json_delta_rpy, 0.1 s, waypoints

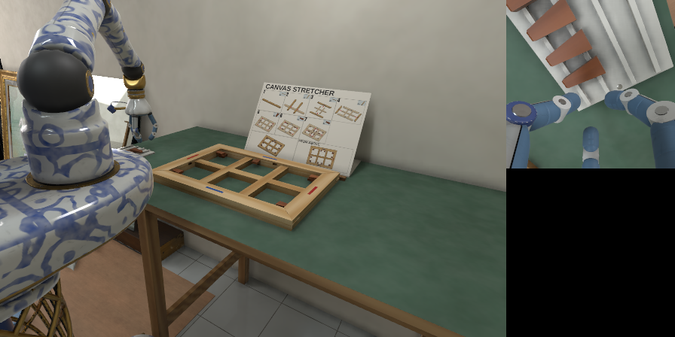R 493 360 64, 0 -2 -100, 86 51 -1, 36, tips 0 -20 147, 21 13 147, -28 16 147. Base. Camera -218 -581 404, 79 49 -38, 54 -84 3

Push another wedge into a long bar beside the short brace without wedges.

{"arm": {"position": {"x": -13.8, "y": 3.1, "z": -10.0}, "rotation": {"roll": 0.0, "pitch": 0.0, "yaw": -0.2}, "thumb": {"thumb_x": 0.0, "thumb_y": -0.7, "thumb_z": 0.3}, "index": {"index_x": -0.8, "index_y": -0.5, "index_z": -0.1}, "middle": {"middle_x": -0.1, "middle_y": 0.2, "middle_z": -0.1}}, "base": {"forward": 0.0, "left": 0.1, "turn_left": 0.1}}
